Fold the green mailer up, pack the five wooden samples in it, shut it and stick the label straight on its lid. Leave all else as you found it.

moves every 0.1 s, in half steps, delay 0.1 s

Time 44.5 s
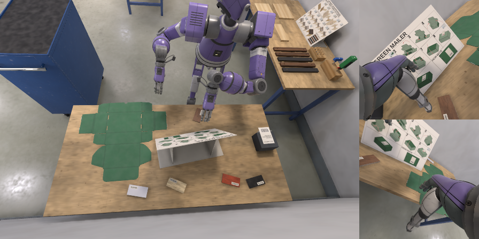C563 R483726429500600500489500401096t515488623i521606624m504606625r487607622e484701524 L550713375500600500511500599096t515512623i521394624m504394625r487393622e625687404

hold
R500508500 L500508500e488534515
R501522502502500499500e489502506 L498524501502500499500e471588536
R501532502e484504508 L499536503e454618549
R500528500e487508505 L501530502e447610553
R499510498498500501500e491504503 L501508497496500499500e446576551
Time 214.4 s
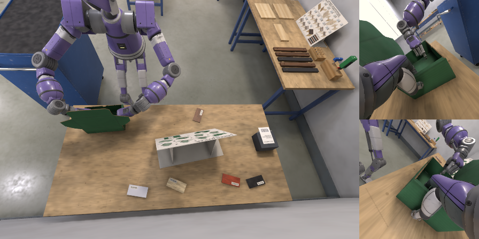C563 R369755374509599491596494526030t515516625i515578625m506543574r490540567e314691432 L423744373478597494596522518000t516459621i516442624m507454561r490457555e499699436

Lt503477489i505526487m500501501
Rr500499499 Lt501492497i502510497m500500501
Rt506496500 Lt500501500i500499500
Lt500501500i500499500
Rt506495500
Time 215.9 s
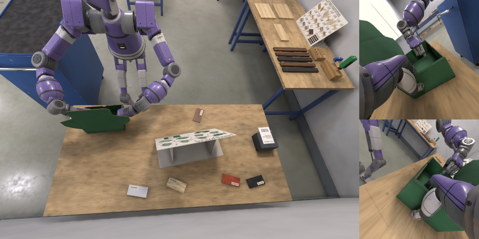C563 R369755374509599491596494526030t515516624i515578625m506543574r489540566e313691432 L423745373478597494596523518001t515464623i515438625m507458565r490460564e499699436

R498510501 L494522502t500504501m499497514
R498504501 L494518502i500501500m499496511
R498500501503500497500 L494514502t500498499i500502499m500496512
R500500500t504499500 L494514502
Rt501501500 Lt500499500m500497510
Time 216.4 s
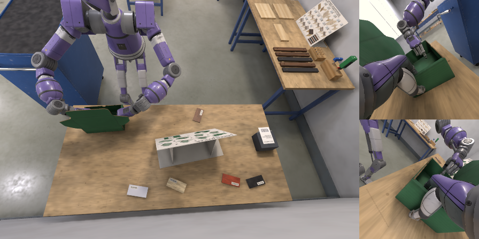C563 R369754374510599492596493526034t520512625i515578625m506543574r490540566e313691433 L423744373479598495596522518009t515470624i515435626m506457573r490460566e500699436

Rt499502500 Li500503499
Rt497502500 Li501504499
Rt495504499
Rt495501500i499504501 Li501505499m499496507
Rt496492501i499513501
Rt498482500i500521499 Li500506499
R499502498t499478498i500521497
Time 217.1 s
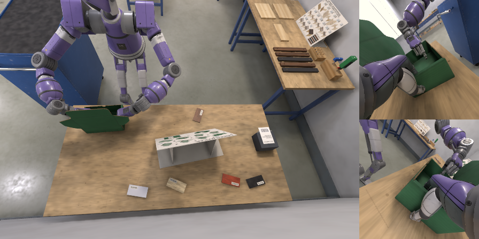C563 R369754374510599492596492525043t515507626i514588627m506543574r490540566e313691433 L423744373479598495596522518009t515469624i515435626m506457574r490460566e500699436

Rt500484497i501514497 Li500507498
Li501507498
Rt500496499 Lm500496507
Li501507498
Lm499496506
Li501508498
Rt501501500
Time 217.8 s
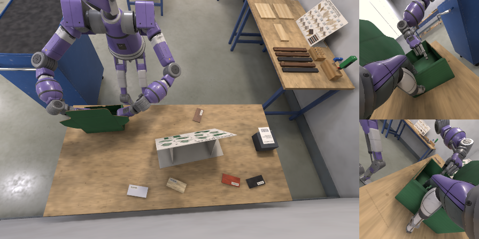C563 R369754374510599492596492525073t515486622i515605623m506543574r490540566e313691433 L423744373478598495596522518009t515470625i515436626m506457574r490460566e499699436

L497516503
Rt500502501 Li501508498
R500500500 Lm500497508
R500496500t500502501
R499488498
R497478499 Li501509498
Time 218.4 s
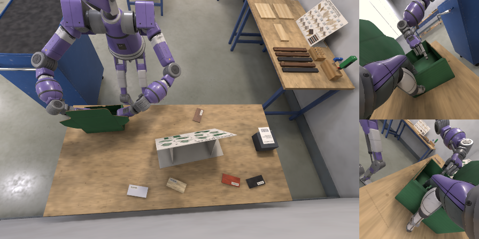C563 R369754374511599492596492525071t515488623i515605623m506543574r490540566e313691433 L423744373478598495596522518008t515470625i515436626m506457574r490460566e499699436

R497470499
R497464499t500499500
R497464497
R497472499
R499484498 Li501510497
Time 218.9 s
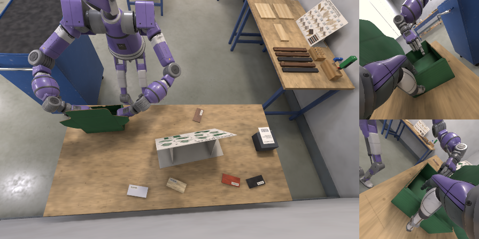C563 R368745374510599492596492525071t515488623i515605623m506543574r490540566e311687433 L423744373478598495596522518008t515470625i515436626m506457574r490460566e499699436

Lm500497508
hold
hold
hold
Lm499498507
hold
R499502498
hold
Li501510497
hold
hold
hold
hold
hold
hold
hold
hold
Li502511497
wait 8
Li501511496
Lm500497507
R499500498 L499516503t500502500i501508497
R500488500 L500508500t500508500i500501498
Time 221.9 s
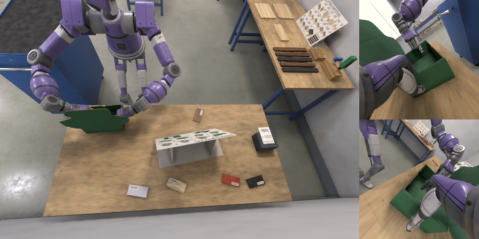C563 R368743374510599492596492525072t515488623i515605623m506543574r490540566e310687433 L423744373478598495596522518008t515470625i515437625m506457574r490460566e499699436

R500474500 L499500498t500513500i500494498
R499456503e487476500 L499494498t500514500i500489499
R498442505 L497486499i500488500
R498434505 L498470501i500490501m499498503
R498432507 L500456500m500500498
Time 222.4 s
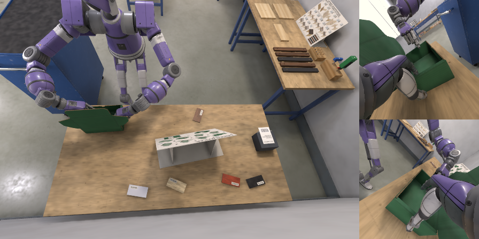C563 R368732375510599492596492525072t515488623i515605623m506543574r490540566e308682433 L423741372480598496596521518031t515485625i515424624m506454581r490460566e499698435

R499432504 L502436499i500498501m500501496
R499436504 L500420500m500502496
R499448504 L500428500m500502496
R499468504 L500450500
R501486502 L500474500
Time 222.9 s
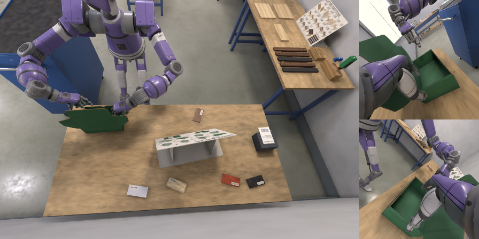C563 R368716376510599492596492525072t515488623i515605623m506543574r490540566e305677433 L423724373480598496596521518033t515486625i515420625m506456576r490460566e502691433

hold
hold
R500500500
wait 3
R498500501
hold
hold
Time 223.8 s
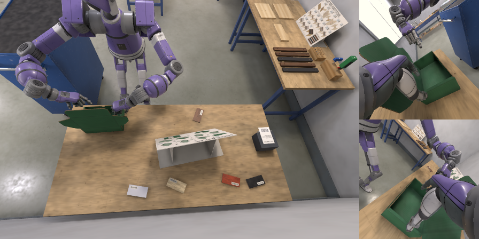C563 R368714376510599492596492525072t515488623i515605623m506543574r490540566e305676433 L423722373480598496596521518033t515486625i515420625m506456575r490460566e502690432

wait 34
Lt500503501i499496501
Lt500511501i499487501
Lt500519500i500480500
Lt501521498i501480498
Lt500515497i501488497
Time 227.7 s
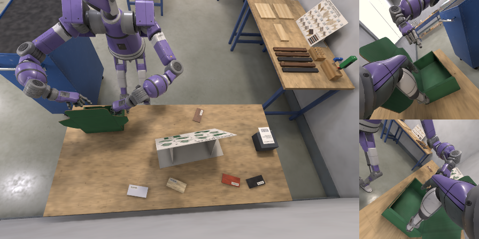C563 R368715376510599492596492525072t515488623i515605623m506543574r490540566e305676434 L423722373480598496596521518057t515502626i514402626m506456575r490460566e502690432

Lt500507498
hold
hold
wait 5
L510500503501496502500t500494501i500507502
L521502505501488502500t500489503i500512503m500500498r500500499e525496516
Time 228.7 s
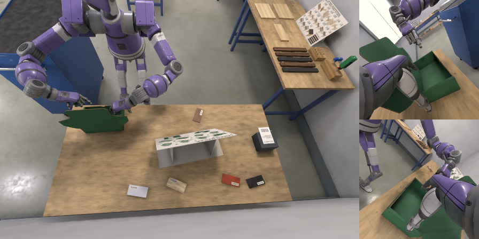C563 R368715376510599492596492525072t515488623i515605623m506543574r490540566e305676434 L423722373480598496596521518071t515512623i515395624m506456575r490460566e502690432

L539506507503478501500t500495501i500506501m500500499r499500500
L551506507503470503500t500495501i500505501r499500500
L560508508504466505500t500491501i500509501m500500498r500500498
L563508509504466505500t500502500i499500500m500500501r501500500
L564508511504464505500t500503499i500495499
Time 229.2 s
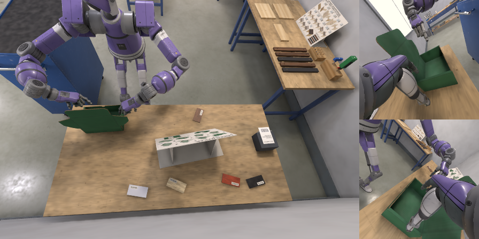C563 R368714376510599492596492525072t515488623i515605623m506543574r490540566e305676434 L436723374478597494588523542052t515499626i515409627m506456573r490460565e513690441

L562510512506464504500
L564510511506464504500
L565508508504464505500
L563508509504464505500
L563508509504464505500
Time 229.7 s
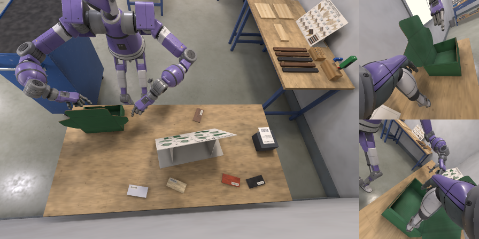C563 R368715376510599492596492525072t515488623i515605623m506543574r490540566e305676434 L453726377476597490568524570060t515504625i515402625m506456575r490460566e524688456

L563508509504464505500e528476547
L564508511504464505500e525476546
L564510511506464504500e522476543
L563510509506464504500
L565508508504462505500
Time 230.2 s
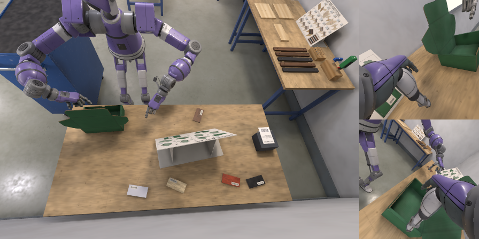C563 R368714376510599492596492525072t515488623i515605623m506543574r490540566e305676434 L470728379476596486539523589060t515504624i515402625m506456575r490460566e531682469

L564510511504462505500
L561508510503464503500
L560508508505464502500
L561508510506464504500
L563508509504464505500
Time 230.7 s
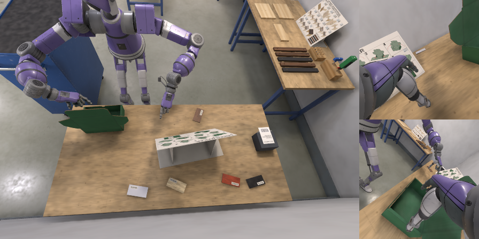C563 R368715376510599492596492525072t515488623i515605623m506543574r490540566e305676434 L488730381478596482505520598060t515504624i515402625m506456575r490460566e535677478

L563508509504464505500
L563508509506464504500
L563508509505464502500
L561508510503464503500
L561508510504464505500
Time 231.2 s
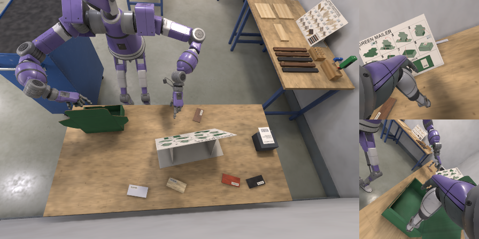C563 R368715376510599492596492525072t515488623i515605623m506543574r490540566e305676434 L505732384480596479471515595060t515504624i515402625m506456575r490460566e537672484

L563508509504464505500
L563508509505464502500
L563508509506462504500
L560508508504464505500
L561508510503464503500
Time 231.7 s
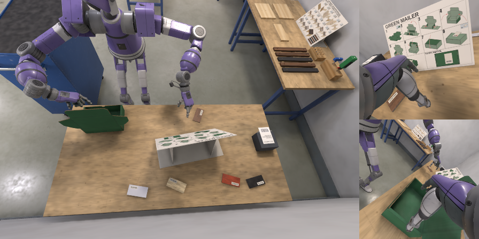C563 R368715376510599492596492525072t515488623i515605623m506543574r490540566e305676434 L522734386483596476440509579060t515504624i515402625m506456575r490460566e538669486

L563508509505464502500
L563508509506464504500
L563508509504464505500
L560510508504464505500
L556514507505466502500
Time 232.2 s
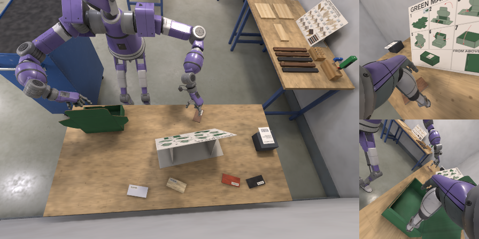C563 R368715376510599492596492525072t515488623i515605623m506543574r490540566e305676434 L540737389488596475417503555060t515504624i515402625m506456575r490460566e537669486

L550520508505470502500e497514486
L536534506503478501500e495518487
L522542503500488500500
L509540501
L503532501
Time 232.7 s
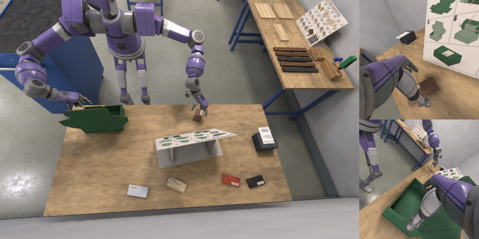C563 R368714376510599492596492525072t515488623i515605623m506543574r490540566e305676434 L550745390491597476407500537060t515504624i515402625m506456575r490460566e536674483

L500516500
hold
hold
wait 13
L505500496500494500500
L510500492500488500500
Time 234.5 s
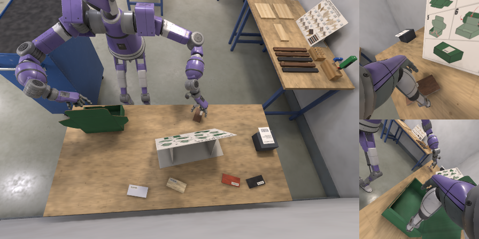C563 R368715376510599492596492525072t515488623i515605623m506543574r490540566e305676434 L550748390491597476407501537060t515504624i515402625m506456575r490460566e536677483

L519500487500480500500
L527500482500474500500
L530500476500470500500
L532500476500468500500
L534500475500466500500
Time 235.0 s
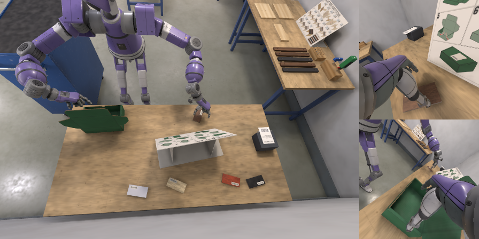C563 R368714376510599492596492525072t515488623i515605623m506543574r490540566e305676434 L556748386495596474402500518060t515504624i515402625m506456575r490460566e533684477

L534500475502466499500
L530500476501468497500
L527500480499472498500
L522500484499478498500
L513500489500486500500
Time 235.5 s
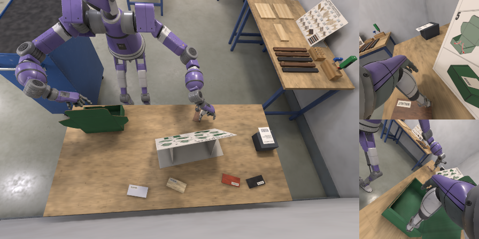C563 R368715376510599492596492525072t515488623i515605623m506543574r490540566e305676434 L564748379503597474401500488060t515504624i515402625m506456575r490460566e526690463

hold
L502500499499498498500
hold
hold
hold
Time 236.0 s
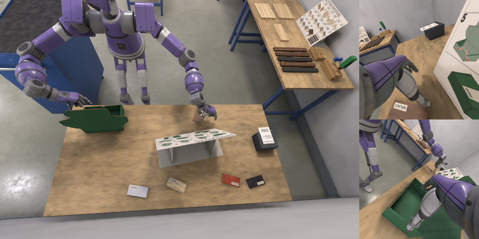C563 R368714376510599492596492525072t515488623i515605623m506543574r490540566e305676434 L566748378505597474402500482060t515504624i515402625m506456575r490460566e524691459

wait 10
L497500503500504500500
L490500508500510500500
L483500517500518500500
L478500521500524500500
L473500525500528500500
